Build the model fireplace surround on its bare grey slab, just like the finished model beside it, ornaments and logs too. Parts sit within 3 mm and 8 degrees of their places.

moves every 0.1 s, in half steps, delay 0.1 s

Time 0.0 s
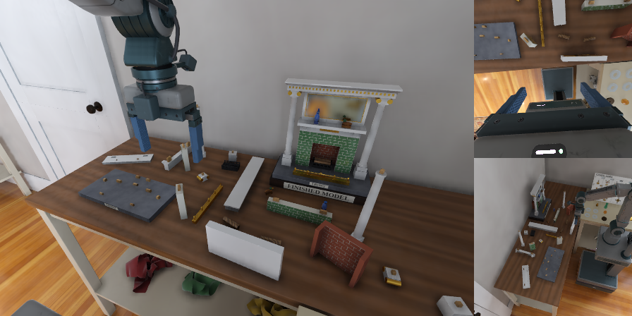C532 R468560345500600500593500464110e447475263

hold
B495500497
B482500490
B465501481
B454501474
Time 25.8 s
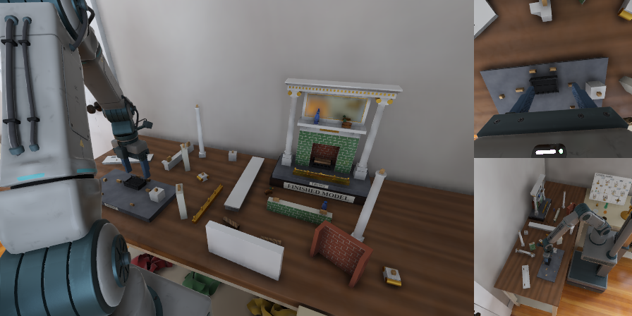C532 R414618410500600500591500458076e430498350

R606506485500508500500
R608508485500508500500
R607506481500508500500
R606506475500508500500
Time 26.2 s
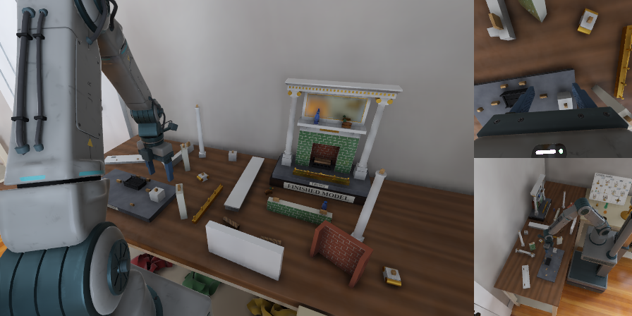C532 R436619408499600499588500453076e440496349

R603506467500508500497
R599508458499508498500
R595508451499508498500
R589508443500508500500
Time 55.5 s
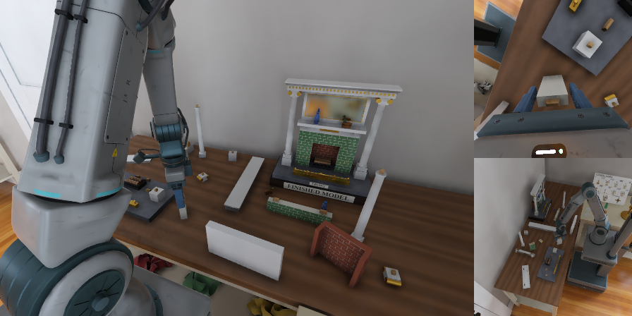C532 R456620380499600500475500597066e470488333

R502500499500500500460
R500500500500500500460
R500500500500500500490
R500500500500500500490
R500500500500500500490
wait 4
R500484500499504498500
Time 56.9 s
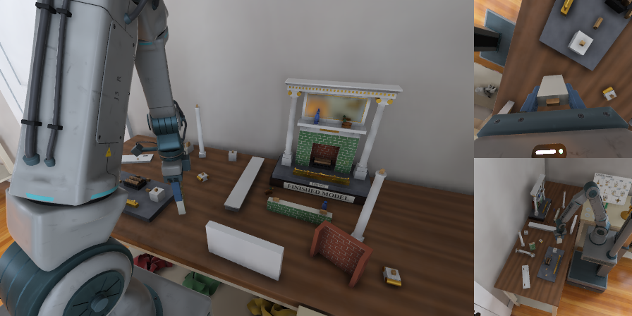C532 R456614381500600500486500599050e468486329

R480468510500540500500
R479468513500542500500
R479470513500540500500
R477472512500540500500
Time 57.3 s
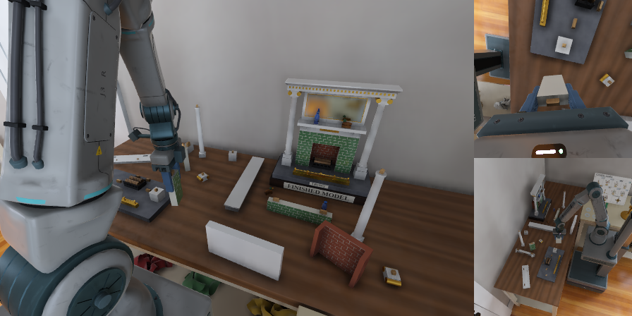C532 R452607383500600500514500599050e463483326

R473472509500540500500
R470474506500540500500
R468478500500540500500
R465484494500540500500
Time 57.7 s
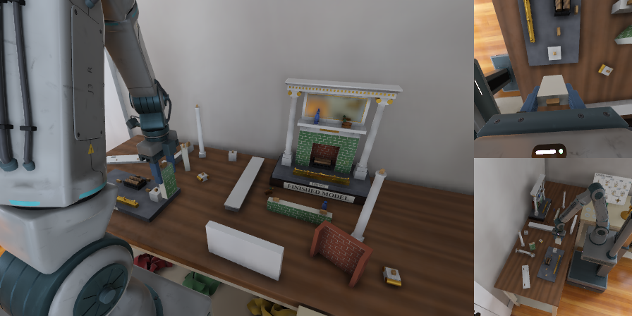C532 R446602385500600500542500591050e459482324

R465488488500540500500
R465492484500540500500
R465494484500540500500
R464498484500540500500
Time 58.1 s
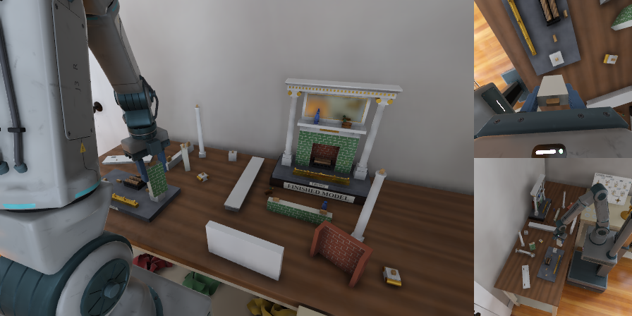C532 R439600382500600500566500575050e455480321

R464500491500540500500
R464500502500540500500
R466500512500540500500
R470500523500540500500
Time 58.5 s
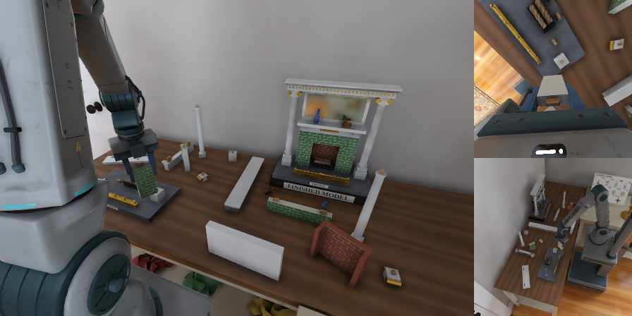C532 R431600381500600500584500554050e452480320

R475500529501540502500
R481498533501540502500
R484500535500540500500
R486500536500540500500
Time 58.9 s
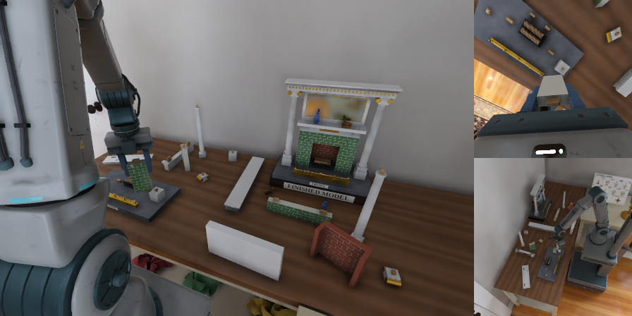C532 R427600387500600500596500528050e450482325

R488502539500540500500
R490504539502540499500
R489508537502540499500
R488510535500540500500
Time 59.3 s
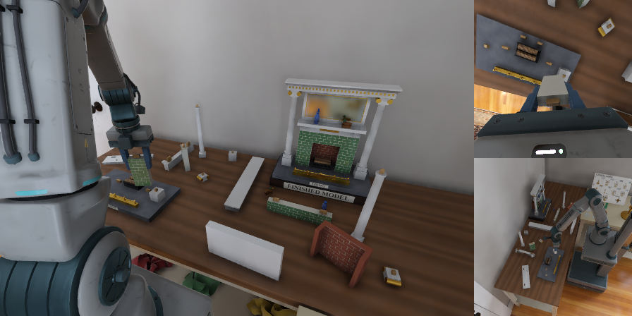C532 R424600395500600500600500499050e448484331

R491516532500540500500
R493522526500538500500
R493526520502536499500
R496528512502528499500
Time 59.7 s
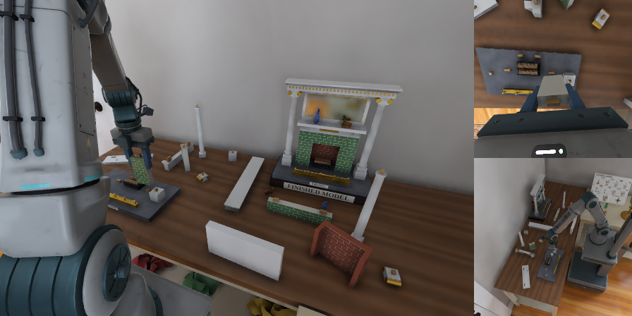C532 R422604401500600500596500472050e445488338

R499528507500518500500
R501520502
R500508500501502502500
hold
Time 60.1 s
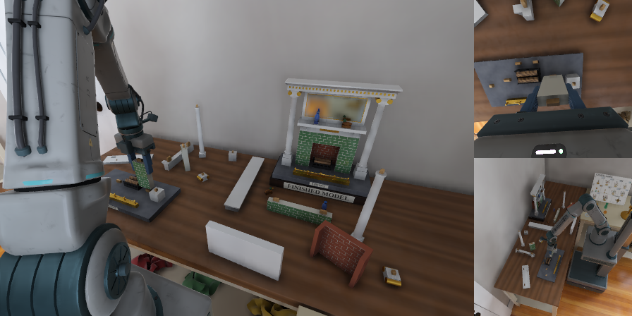C532 R422609402500600500592500461050e443490342

hold
R502506499
R502512499501502497500
R502514499
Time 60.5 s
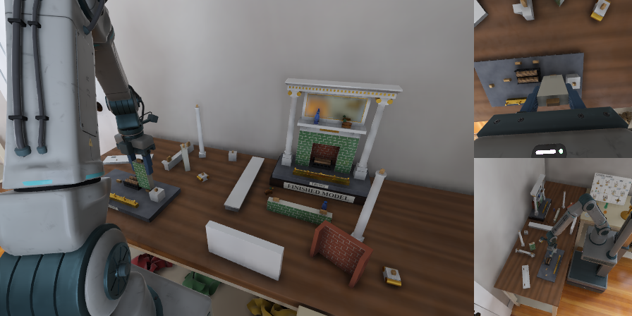C532 R422610402500600500592500461050e443490342

R500512500
R500512500
R500510500
R499510498
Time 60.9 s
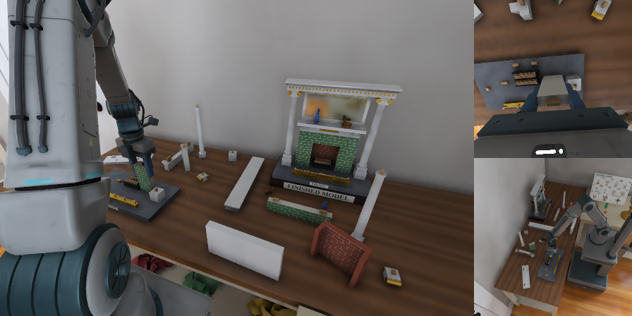C532 R422612402501600501592500460050e443491343

R499510498
R500512500
R500510500
hold
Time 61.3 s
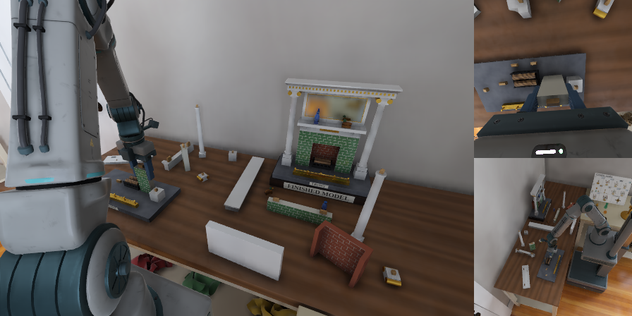C532 R422615402501600501592500460050e442492344

hold
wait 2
R502502499500500500510
R502502499500500500508
hold
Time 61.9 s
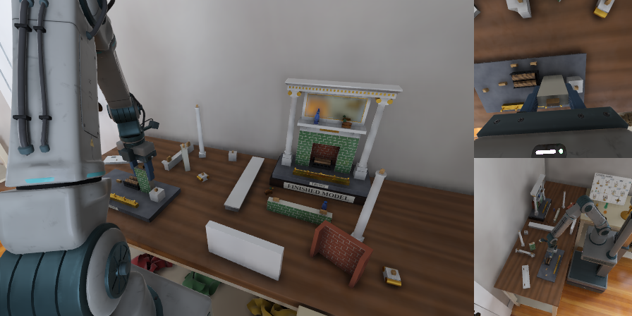C532 R422615402501600501592500460051e442492345

hold
R498488501
R500468500
R500444500
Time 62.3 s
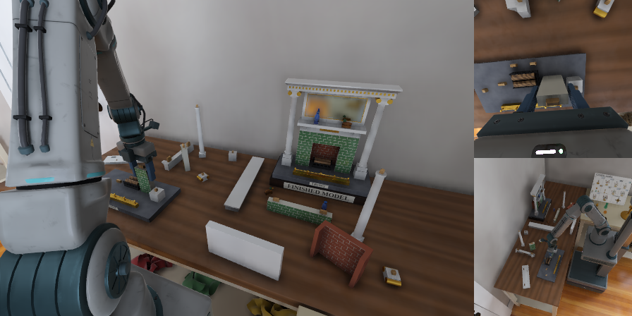C532 R422615402501600501592500460058e442492344

R502424499500498500500
R518426491500494500500
R546446479500488500500
R575472466498482501500
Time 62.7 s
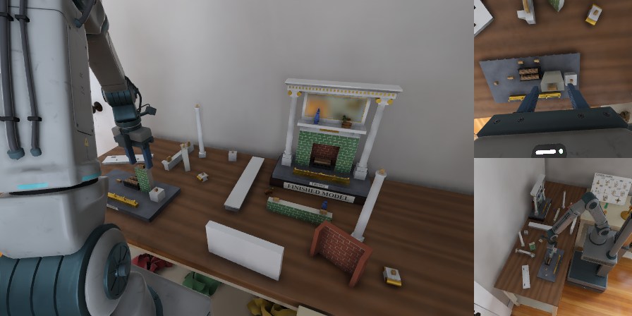C532 R423601402501600501592500462058e444487336

R592490456498478501500
R601500451498476501500
R605504449500476500500
R605504451500476500500
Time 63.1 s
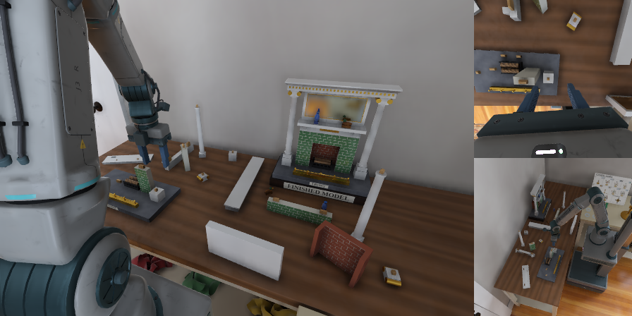C532 R440598394500600501597500476058e451482327

R605504451500474500500
R605504449499474498495
R605504449499474498500
R605502451498476501489
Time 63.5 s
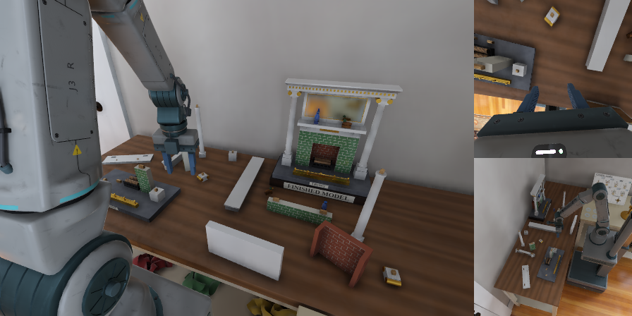C532 R462599384500600501600500493056e457480319

R605504451498476501500
R605504451499474498493
R603504450499474498500
R605502449499474498493
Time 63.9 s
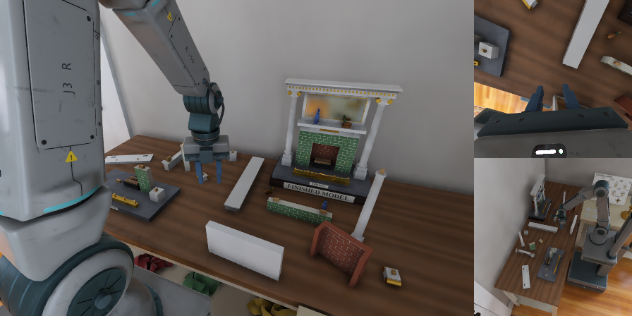C532 R484600374500600501599500511038e462479315

R605504451500474500500
R605504451500476500500
R605504451500476500500
R605504451499474498500
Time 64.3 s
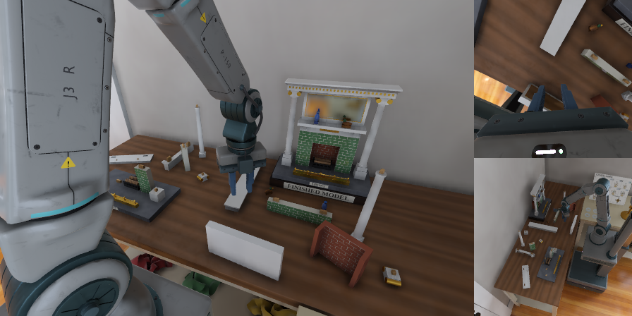C532 R505600364499600501596500528031e469480313

R605504449497474499500
R603504450497474499500
R605504451500476500500
R605504451500476500500
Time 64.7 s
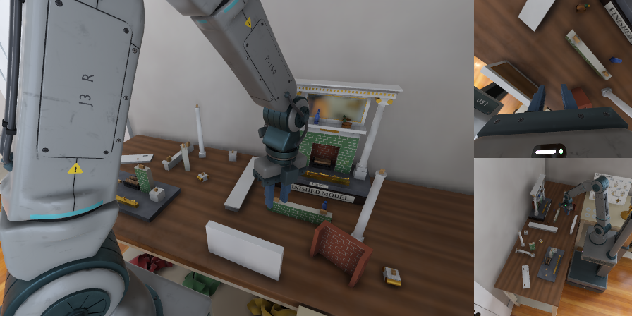C532 R527601354500600500589500545031e478482312

R605504451499474498500
R602508453499476498500
R596512455500478500500
R581514461500484500500
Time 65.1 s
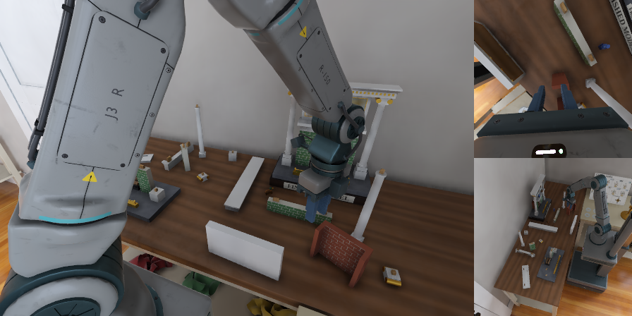C532 R548602344500600500580500560031e490487310

R562516471499490498500
R536512483
R517506493
hold
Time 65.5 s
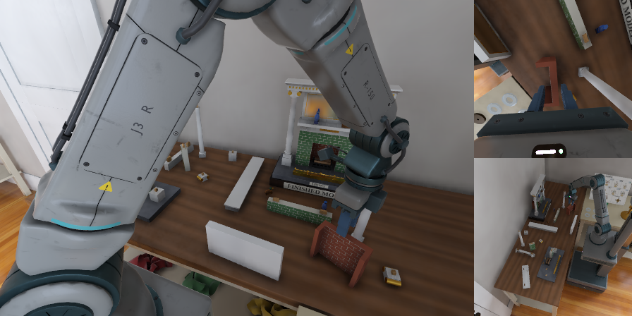C532 R562605338500600500575500566031e499492309

hold
hold
hold
R500522500503500501500
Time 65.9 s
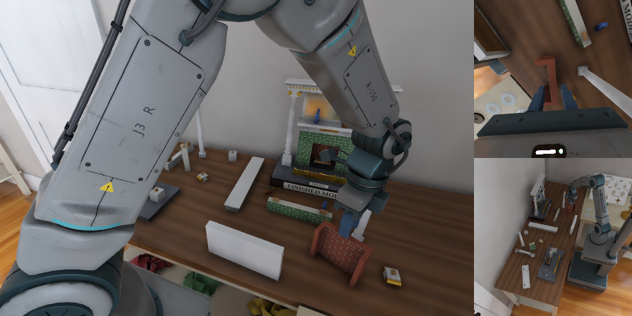C532 R562605338500600500575500566031e500492309

R501546502
R500560500503500501500
R499556503
R498544501
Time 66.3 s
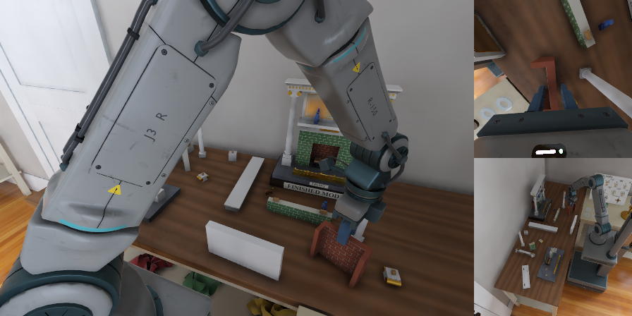C532 R562613338500600501575500566031e504495310

R500534500
R500520500
hold
R500500500
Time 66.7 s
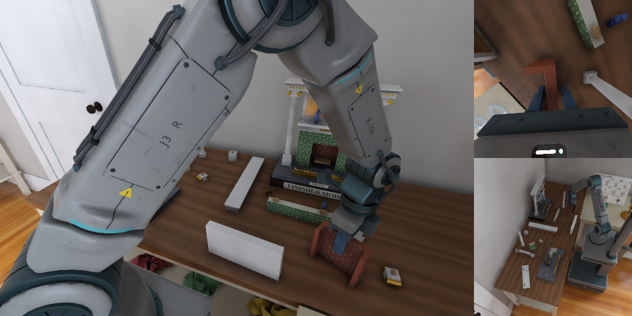C532 R562620338500600501575499566031e507498311

R500500500500500500468
hold
hold
hold
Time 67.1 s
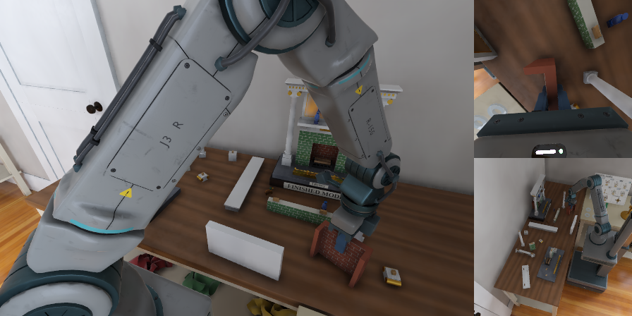C532 R562620338500600501575499566015e507498311

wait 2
R494480502500498500500
R484462509497496499500
R458452523497494499500
R431456538500492500500
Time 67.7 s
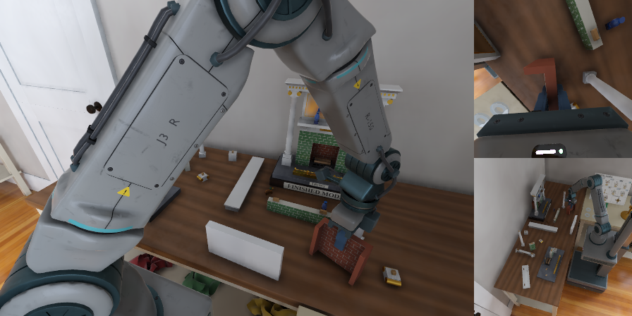C532 R561617338500600501574500567016e505496311

R414460550500490500500
R407466553500490500500
R405470558500490500500
R405472560501490502500
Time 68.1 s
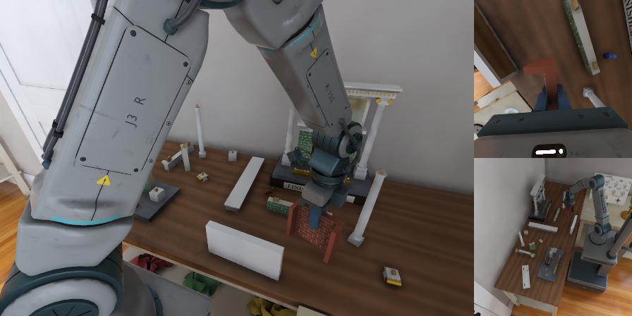C532 R545609347500600500570500572016e493489312

R410472566501490502500
R415474573500490500500
R423478583500490500500
R433482590500490500500
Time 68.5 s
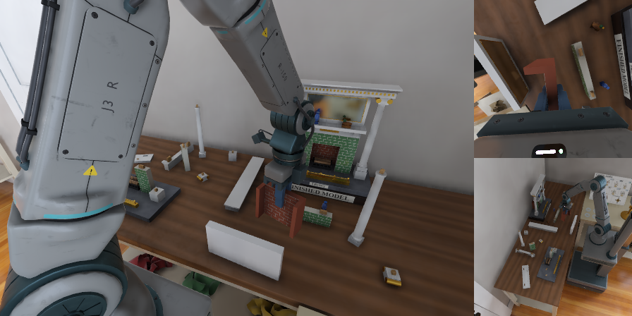C532 R526604361500600500565500576016e482484315

R444488598501490502500
R451490604501490502500
R457494608500490500500
R459496607500490500500
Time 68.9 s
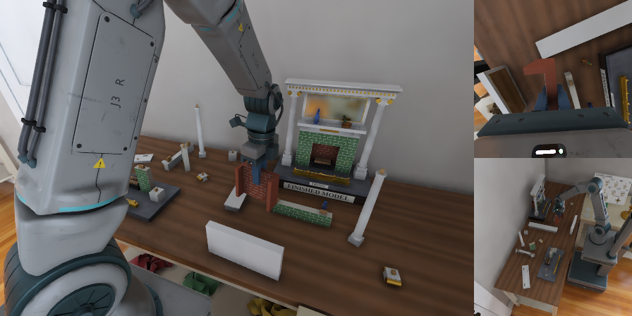C532 R514601380499600500559500581016e479486322

R450500600500490500500
R438500592500490500500
R420498580502488499500
R408498567502488499500
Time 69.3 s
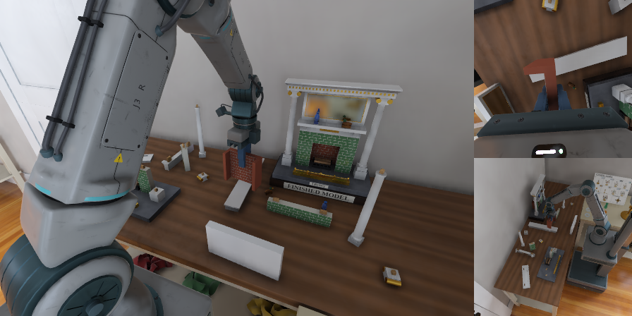C532 R503601401500600500553501585016e479491334

R401498553502490499500
R395498544500490500500
R392498537500490500500
R389498530501490502500
